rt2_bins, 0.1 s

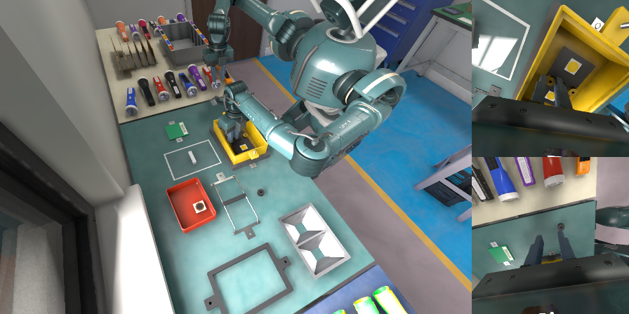R 352 -253 135, 0 -1 -100, -100 0 0, 29. L 403 4 47, 0 0 -100, -96 -28 0, 17. Base. Camera 677 506 690, -30 -52 -80, -90 44 5

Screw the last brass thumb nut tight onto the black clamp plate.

0 128 128 128 128 128 128 188 128 128 128 128 128 128 255 128 128 128
